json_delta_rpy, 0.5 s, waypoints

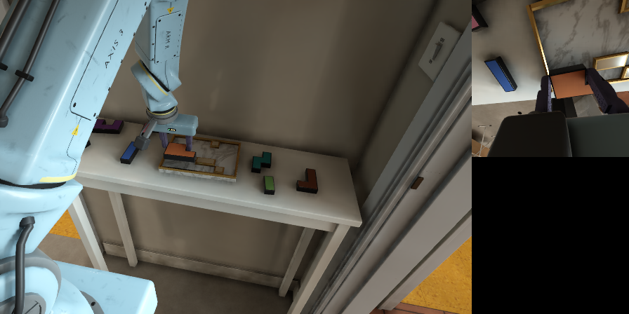R 521 -7 909, 14 0 -99, 6 -100 0, 50. Camera -17 -231 1351, 77 7 -64, 16 -98 9

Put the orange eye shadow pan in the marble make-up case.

{"arm": {"position": {"x": -4.5, "y": 3.1, "z": -5.1}, "rotation": {"roll": 0.4, "pitch": 0.3, "yaw": -0.6}, "grip": 0.65}}
